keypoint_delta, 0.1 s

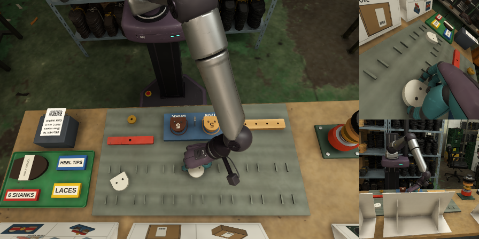R 8 752 133, -1 100 -8, -99 -2 -11, 34, tips 15 12 124, 15 79 125, 6 44 70, -10 40 61, -21 40 55. Base. Camera 1634, -6 92 39, 100 7 0

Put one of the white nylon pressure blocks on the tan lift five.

R500500500485500498515500502t502527495i502473494m500500498r500500497l500500498
